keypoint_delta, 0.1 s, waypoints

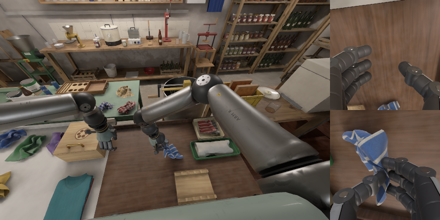R -15 668 318, 27 96 3, -96 27 -11, 1, tips 0 -7 143, 23 4 144, 0 11 147, -23 4 145. L -299 592 300, 0 100 0, 7 0 100, 40, tips 0 30 145, 23 -28 147, 0 -28 147, -23 -28 147. Base. Camera 778, 0 73 69, 100 0 0

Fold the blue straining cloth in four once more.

R497507501484506496492502497t500508497i500498499m500491497r500499500 L501500500500500505500500496t500500500i500500500m500500500r500500500 B500500500
